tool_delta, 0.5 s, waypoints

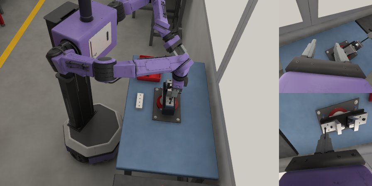R 236 919 782, 0 100 1, 14 -1 99, 5. L 301 895 1026, 62 58 -54, -66 0 -75, 60. Base. Camera 1980, 5 76 64, 100 -7 0

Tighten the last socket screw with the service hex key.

R501497501500500557496 L500500501 B500500500
